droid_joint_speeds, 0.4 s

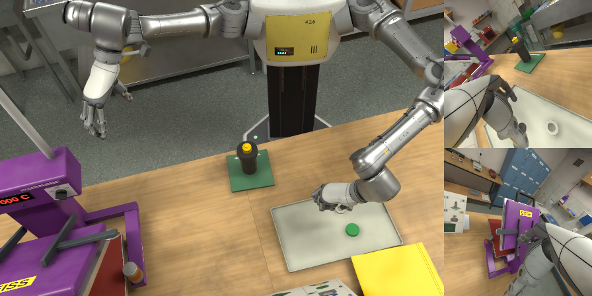R joints 101 79 -48 65 -113 106 -150, 629 -480 504, 0 0 -100, 87 -50 0, 104, tips 9 -10 133, 25 112 135, 7 113 135, -11 113 131. L joints 89 44 -83 77 132 -63 -63, 686 78 97, 0 -1 -100, 22 97 -1, 32, tips 14 -17 124, 17 -84 124, 7 -47 80, -10 -44 71. Torso joints 724. Camera 1267 -87 1321, -54 -12 -83, -4 99 -12

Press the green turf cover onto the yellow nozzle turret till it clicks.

[0.00, 0.00, 0.00, 0.00, 0.00, 0.00, 0.00, 0.00, 0.000, 0.000, 0.000, 0.000, 0.000, 0.000, 0.000, 0.000, 0.000, 0.000, 0.000, 0.000, -0.25, -0.15, 0.16, -0.66, -0.06, -0.33, -0.48, 0.69, 0.000, 0.000, 0.000, 0.000, 0.000, 0.000, 0.000, 0.000, 0.000, 0.000, 0.000, 0.000, 0.000]
